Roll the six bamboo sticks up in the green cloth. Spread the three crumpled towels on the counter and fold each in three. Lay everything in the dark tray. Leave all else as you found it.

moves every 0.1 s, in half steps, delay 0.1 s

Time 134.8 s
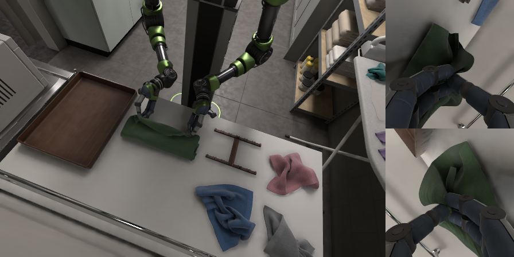C560 R461678364472539413556581518000t500493645i512502648m488504647e464649496 L518678345469539413533419452000t500506644i512496647m488498647e599649448

R503514518519502495500 L508516514519500493500
R502516516521500494500 L508516514519500493500
R502516516521500492500 L508516514521500492500
R502516514523500492500 L508514514521500492500
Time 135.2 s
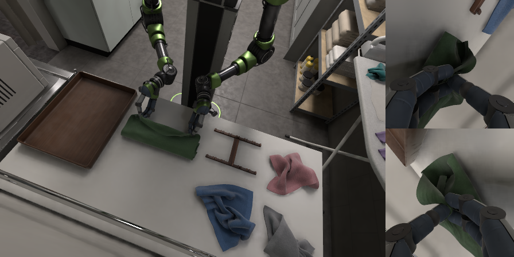C560 R462682367473552419559575529000t500493645i512502648m488504647e463648498 L519682348471552419529424441000t500506644i512496647m488498646e601648449

R503514512521500492500 L507514513521500492500
R503512510519500495500 L506512509519500495500
R500510508515500496500 L506510507515498496500
R500506506512500497500 L503506505512500497500
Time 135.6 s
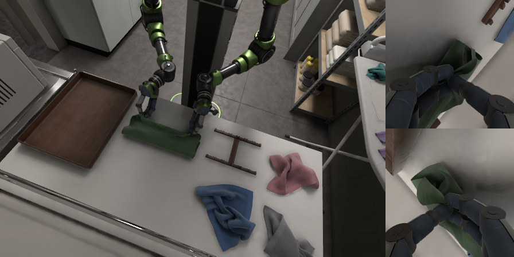C560 R462684368475561424562570536000t500493645i512502647m488504647e463648498 L520684349473560425527430434000t500506644i512496647m488498646e601648450

hold
R501500502
hold
hold
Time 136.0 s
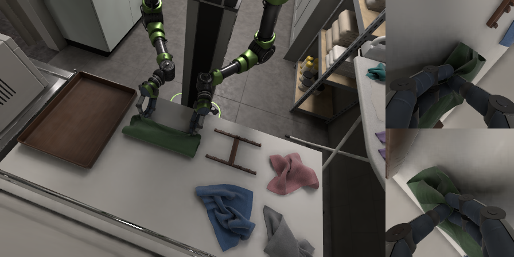C560 R462685369476563426562568538000t500493645i512502647m488504647e463648499 L520685350473563427526432432000t500506644i512496647m488498646e601648450

hold
hold
Rt500522487i500482489m500483490 Lt500481489i500517491m500515491
Rt500506495i500498495m500498496 Lt500496496i500503496m500501496
Rt500490500i500514499m500513500 Lt500511501i500488500m500486500
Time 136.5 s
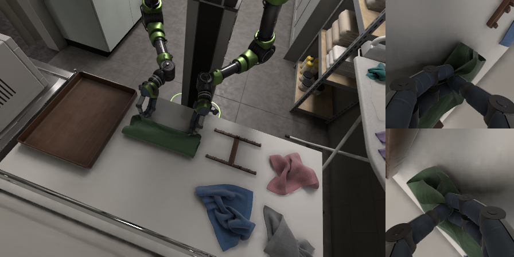C560 R462685369476563426562568538000t500494645i512503647m488504646e463648498 L520685350473563427526432432000t500506644i512495647m488497646e601648450

Rt500484501i500517500m500517501 Lt500516502i500484500m500482501
Rt500481502i500519500m500518501 Lt500518502i500483500m500480501
Rt500490501i500511500m500510500 Lt500510501i500490500m500489500
Ri500504500m500503500 Li500496500m500496500
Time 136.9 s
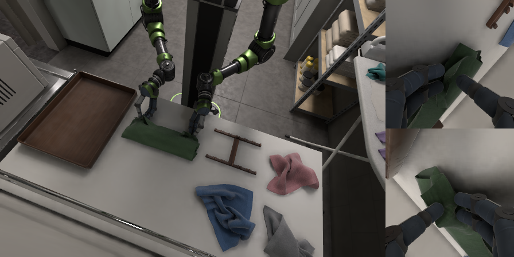C560 R462685369476563426562568538024t500478645i512519646m488520647e463648499 L520685350473563427526432432023t500521645i512481646m488480646e601648450

Rt500501500
Rm500499500 Lt500499500
Rt500507498i500496499m500495499
Rt500511497i500493498m500492498
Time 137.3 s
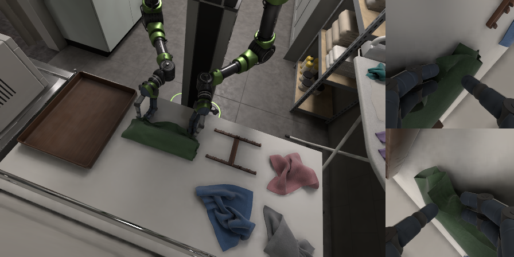C560 R462685369476563426562568538025t500479645i512521646m488520646e463648498 L520685350473563427526432432027t500522645i512479646m488479647e601648450

Rt500508497m500494498
Rt500503499i500497499m500497499
Rt500499501i500499501
Rt500498502i500501501m500501501
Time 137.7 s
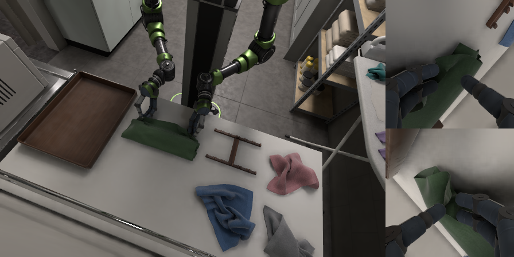C560 R462685369476563426562568538011t500486643i512515645m488515645e463648498 L520685350473563427526432432026t500522645i512479646m488479647e601648450

Rt500497501i500502501m500502501
Rt500498501
L500500500
hold
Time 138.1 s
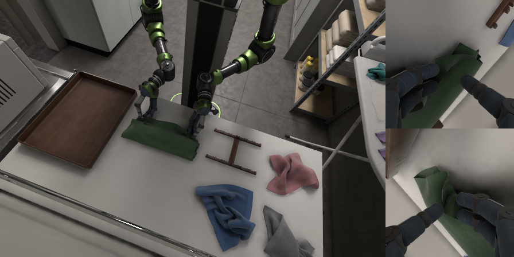C560 R462685369476563426562568538016t500483644i512517646m488516646e463648498 L520685350473563427526432432026t500522645i512479646m488479647e601648450

hold
L500500500
hold
Rm500501501
Rt500499501
R501498502i500501501 Lt500506500i500495500m500495500
R502498506502500499500t500496501i500503501m500503501 L501498504501500498500t500507500i500493500m500493500
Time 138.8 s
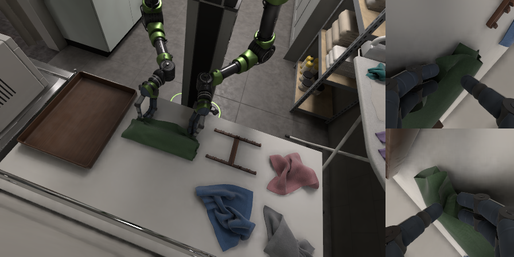C560 R462685369476563426562568538018t500482645i512517646m488518647e463648498 L520685349473563427526432432027t500523645i512478646m488478647e601648450

R503496510t500492500i500508501m500507500 L502496508m500494500
R506494515506498500500t500489500i500510500m500510500 L504492515505502495500
R507492519511496501500 L505490519509504494500
R510486522517494502500 L507486525511506489500
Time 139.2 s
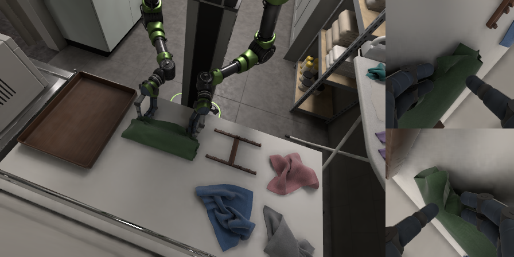C560 R463684370476565428562567540033t500474646i512525647m488524647e462647500 L521684351474565428524432431039t500529645i512472646m488472647e602648450

R510482522521492501500 L507482525515508486500
R510480516525490502500 L503480520518508483500
R509478510527490501500 L499478511520510482500
R507478504529488501500 L495478505522512482500
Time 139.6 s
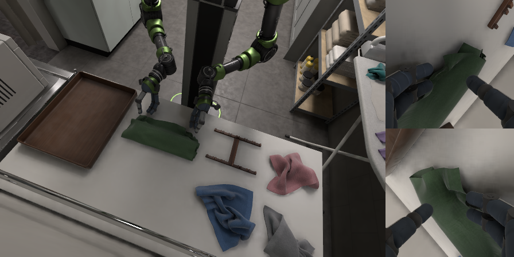C560 R465681374479573435559562551040t500471646i512528647m488528647e462647501 L522682355477573436515438423040t500529645i512472646m488472647e603647451

R506478500529488499500 L495478503523514484500
R508480498529486499500 L493480504523514484500
R508480498529486501500 L493480504523514484500
R508482498529486501500 L493480504522514482500
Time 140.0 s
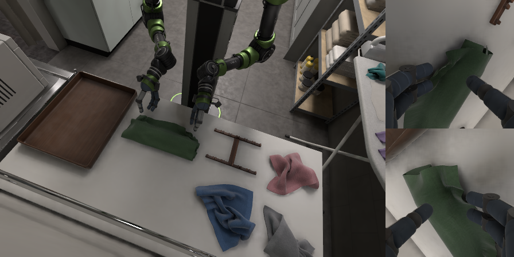C560 R466678374484585450554550567040t500471646i512528647m488528647e465648498 L520678356481585450501449414040t500529645i512472646m488472647e599649450

R508482498527486499500 L492480502520514482500
R508484498525486500500 L492484502519512485500
R506484498520488499500 L494486502517510487500
R506488498516492500500 L496488501514508490500
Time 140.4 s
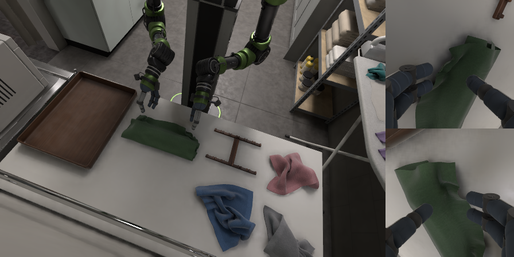C560 R467675374487591461549540577040t500471646i512528647m488528647e468650491 L519675356486591461491459409040t500529645i512472646m488472647e593650447

R504492499510494499500 L499492502509506494500
L499496502
L501498502502502499500
hold
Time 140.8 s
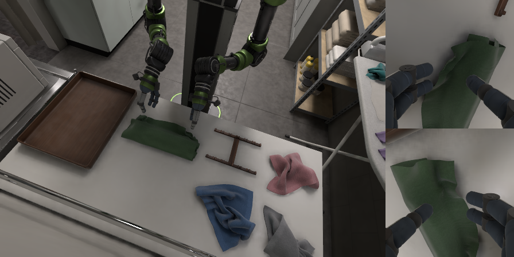C560 R468674373489593466546535581040t500471646i512528647m488528647e468651489 L519674357488593466486465407040t500529645i512472646m488472647e591651446

L501498502
hold
Rt500495500i500505500m500505500
R502498499502498499500t500487500i500513500m500513500 L504498501502500499500
R505496495504496501500t500479500i500521500m500521500 L508496500503500497500
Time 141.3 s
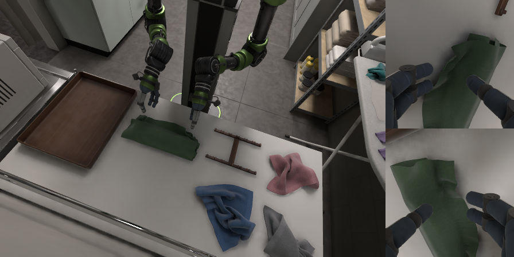C560 R468674373489593466546535581044t500469646i512530647m488530647e468651489 L519674357488593466486465407040t500529645i512472646m488472647e591651446

R507494488508494500500t500474500i500526500m500526500 L514494498505500497500
R511492480510492499500t500473500i500527500m500528500 L518492497507500496500
R514490474512490499500i500520499 L526490495509500494500
R517490471514488498500t500489499 L530488494511500493500
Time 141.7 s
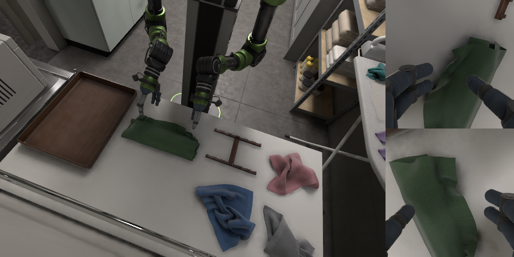C560 R469673371490595470543531585102t500440646i512559647m488559648e470652483 L521673356490595470486469406040t500529645i512472646m488472647e590651446

R519492468516488500500m500504499 L531488494511500493500
R519492468516488498500i500502500 L531488494511500493500
R519494468514488498500 L531490494511498493500
R517494469512490499500 L533490493509498496500
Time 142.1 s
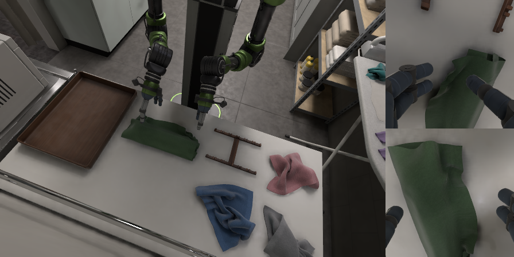C560 R473672365493598480536521591116t500433645i512566646m488566647e471653471 L527671355494597477484476404040t500529645i512472646m488472647e587652445

R517496471512492499500 L533492493509498496500
R519496468512494497500 L533492491507498496500
R519498468512498497500 L532492489507498496500
R519498468510500497500 L532494489508498498500
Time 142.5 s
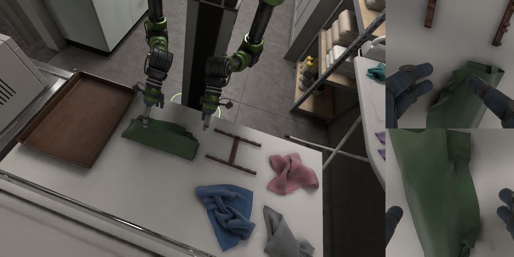C560 R476671359495599487532514594116t500433645i512566646m488566647e473653461 L533670353497598482485482403040t500529645i512472646m488472647e584652445

R519500468508500498500 L535494491508498498500
R519502470508500498500 L533496491506496498500
R519504470507500496500 L533496491506496498500
R517504471507500496500 L533496491504494499500
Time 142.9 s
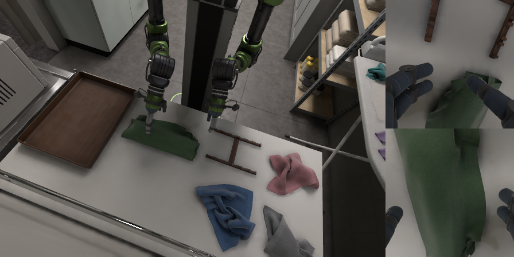C560 R479672353497600492533509594116t500433645i512566646m488566647e474652453 L539670351498599486487486402040t500529645i512472646m488472647e583652444

R517504471507500496500 L532496489504494499500
R517506471508500498500 L532496489504494499500
R519508470506500498500 L532496489506494498500
R517510471506500498500 L535496491504494499500
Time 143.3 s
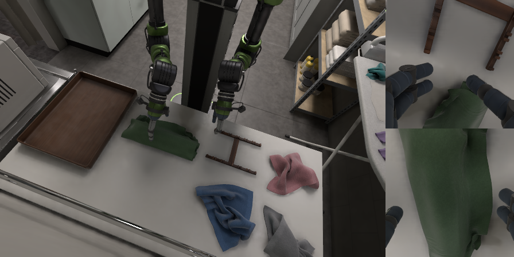C560 R482673348498600497533504594116t500433645i512566646m488566647e476650445 L545669349499599489490489401040t500529645i512472646m488472647e581652443

R516514473505500497500 L535498491504494499500
R513518478505500497500 L533498491
R509526485505500497500 L527498491502496499500
R504528491 L520498491
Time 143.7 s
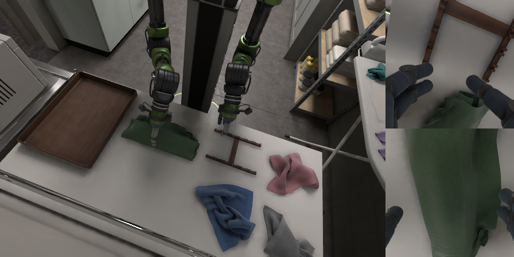C560 R485677343500600500533500594116t500433645i512566646m488566647e477648440 L551669347499600491493491401040t500529645i512472646m488472647e580653443

R501530496504500499500 L512498491
R500528500 L506498492
R501520502
R501514502 L502498499
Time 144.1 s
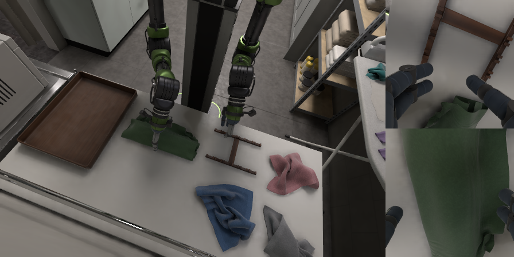C560 R485681342500600502533498594116t500433645i512566646m488566647e477648440 L552669346499600491494491401040t500529645i512472646m488472647e579653441

R501506502
hold
hold
hold
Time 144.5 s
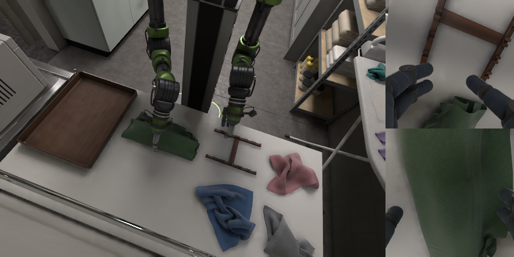C560 R485683342500600502533498594116t500433645i512566646m488566647e477648440 L553669345499600491494491401040t500529645i512472646m488472647e579653441

hold
hold
L499498502
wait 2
L499498502
R499500502
R499504502
R498508501498500501500
R500514500
R499518498
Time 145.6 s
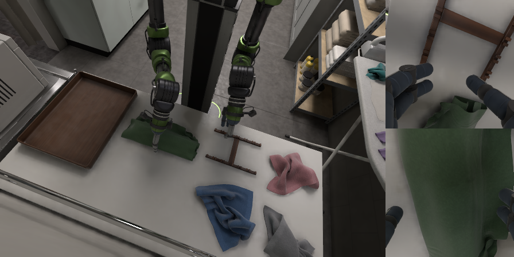C560 R485684342500600502533498594116t500433645i512566646m488566647e477649441 L552669345499600491494491401040t500529645i512472646m488472647e579653441

R499522498498500501500
R498520499
R498520501
R498516501498498499500
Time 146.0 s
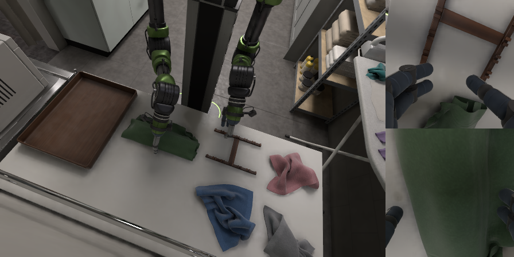C560 R485688342500600501533499594116t500433645i512566646m488566647e477649442 L552669345499600491494491401040t500529645i512472646m488472647e579653441

R500512500
R500508500498500501500
R500504500498500501500
hold
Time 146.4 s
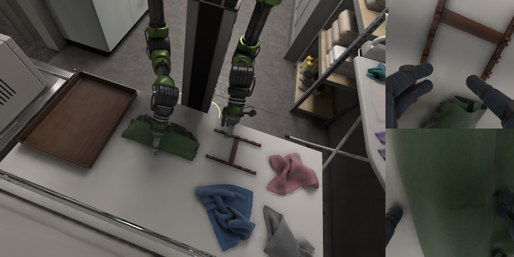C560 R485690341500600500532500595116t500433645i512566646m488566647e476649442 L552669345499600491494491401040t500529645i512472646m488472647e579653441

R499500502
hold
hold
hold
R501498504t500505500i500495500m500496500
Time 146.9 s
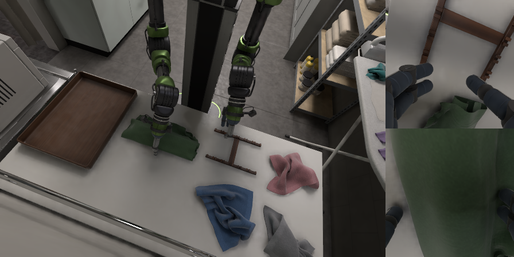C560 R485690341500600500532500595116t500433645i512566646m488566647e476649442 L552669345499600491494491401040t500529645i512472646m488472647e579653441

R502498506t500512500i500488500m500488500
R502498508t500512500i500488500m500488500
R502500508t500512500i500488500m500488500
R502500508t500512500i500488500m500488500
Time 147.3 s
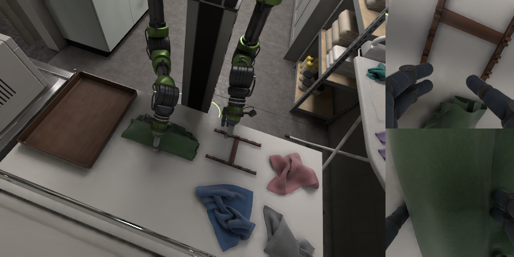C560 R485690342500600500532500595092t500445645i512554646m488554647e476649443 L552669345499600491494491401040t500529645i512472646m488472647e579653441

Rt500512500i500488500m500488500
R502498508t500512500i500488500m500488500
Rt500502500i500488500m500488500
R502500508t500501500i500493500m500499500
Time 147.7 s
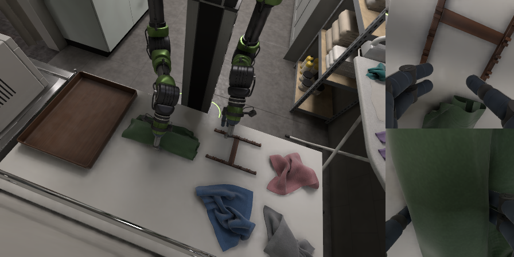C560 R485690343500600500532500595080t500449645i512546647m488546647e476649444 L552669345499600491494491401040t500529645i512472646m488472647e579653441

R500500506t500511500m500494500
Rt500522499i500487499m500487499
R499500504t500530496i500481498m500481498
R501500504t500530496
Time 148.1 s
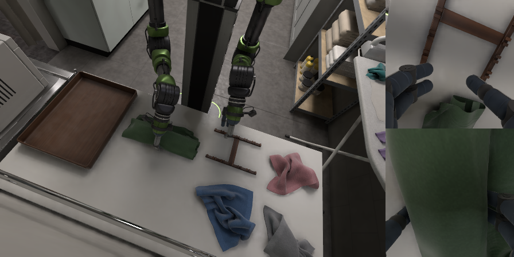C560 R486690344500600500532500595075t500452645i512545646m488545646e476650444 L552669345499600491494491401040t500529645i512472646m488472647e579653441

R501498504i500480498m500480498
Rt500524494i500479496m500479496
Rt500516496i500482497m500483497
Rt500510498i500487498m500487498
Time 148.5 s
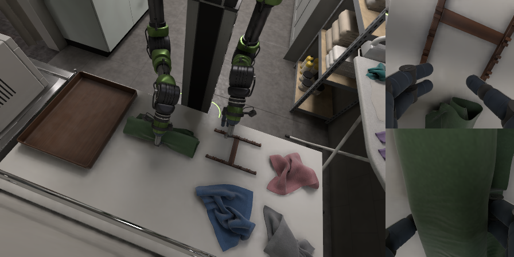C560 R486690344500600500532500595039t500473643i512529645m488529645e476650445 L552669345499600491494491401040t500529645i512472646m488472647e579653441

Rt500506500i500491499m500491499
Rt500505501i500494500m500494500
Rt500503501i500496500m500496500
Rt500502500i500497500m500497500
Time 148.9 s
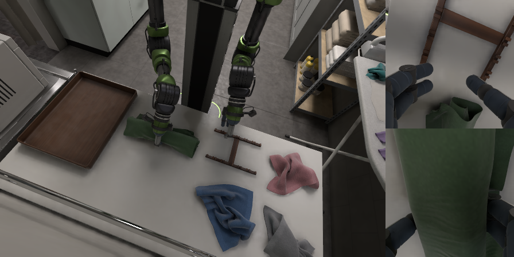C560 R486690344500600500532500595041t500471645i512529646m488529646e476650444 L552669345499600491494491401040t500529645i512472646m488472647e579653441

Rt500502500
Rt500502500i500497500m500498500
Rt500501500i500498500
hold
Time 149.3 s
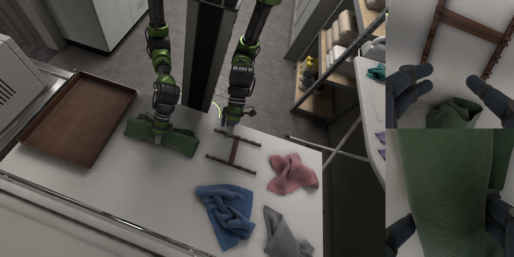C560 R486690344500600500532500595041t500470645i512529646m488529647e476650444 L552669345499600491494491401040t500529645i512472646m488472647e579653441

Rt500501500
Rm500499500
Rt500501500i500499500
Rt500501500
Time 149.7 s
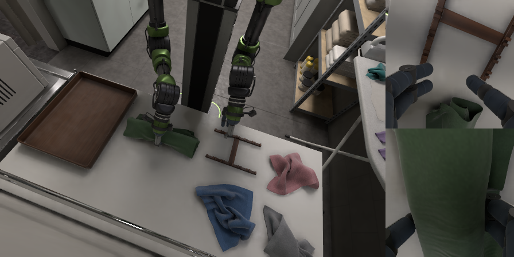C560 R486690344500600500532500595042t500470646i512529647m488529647e476650444 L552669345499600491494491401040t500529645i512472646m488472647e579653441

hold
hold
Rt500501500
R501496502
R501492502
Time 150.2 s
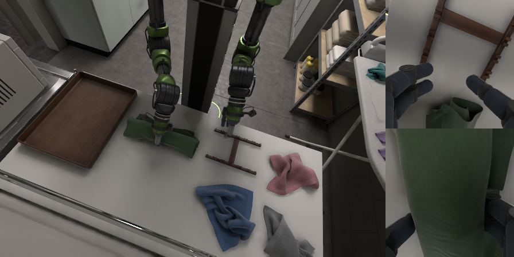C560 R486690344500600500532500595043t500469646i512529647m488529647e476650444 L552669345499600491494491401040t500529645i512472646m488472647e579653441

R501490502
R499486502
R499484502
R499482502
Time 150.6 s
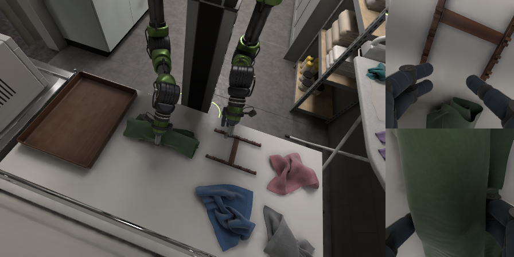C560 R486689344500600500532500595043t500469646i512530647m488529647e476650444 L552669345499600491494491401040t500529645i512472646m488472647e579653441

R501482502
R501480502
R501480502
R500482500
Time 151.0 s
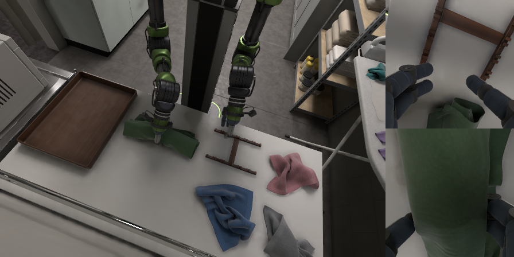C560 R486686344500600500532500595043t500469646i512529647m488529647e476649444 L552669345499600491494491401040t500529645i512472646m488472647e579653441

R501486502
R499490502
hold
R499494502
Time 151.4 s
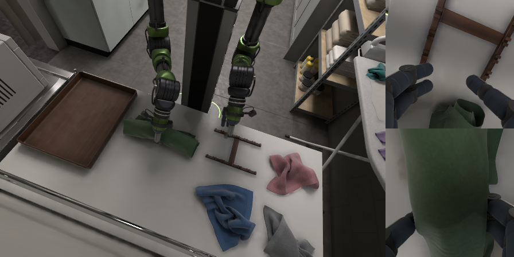C560 R486684344500600500532500595043t500469646i512529647m488529647e476649443 L552669345499600491494491401040t500529645i512472646m488472647e579653441

hold
R501496502
hold
hold
